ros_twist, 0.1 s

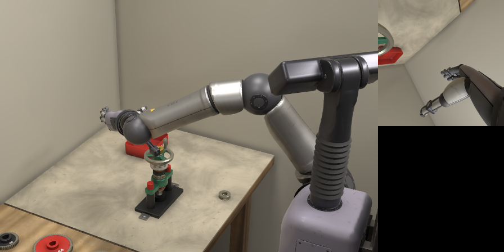R 620 -189 1117, 21 -98 -6, 92 22 -33, 81, tips 13 -10 103, 18 89 104, 3 90 105, -11 90 102. Base. Camera -111 1013 1848, 36 -80 -48, -91 -42 1

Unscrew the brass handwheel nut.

twist: {linear: {x: 0.000, y: 0.000, z: 0.000}, angular: {x: 0.00, y: 0.00, z: 0.00}}
gripper: {position: 0.081}
thumb: {thumb_x: 0.000, thumb_y: 0.000, thumb_z: 0.000}
index: {index_x: 0.000, index_y: 0.000, index_z: 0.000}
middle: {middle_x: 0.000, middle_y: 0.000, middle_z: 0.000}
ring: {ring_x: 0.000, ring_y: 0.000, ring_z: 0.000}
cmd_vel: {linear: {x: 0.012, y: 0.001}, angular: {z: -0.09}}
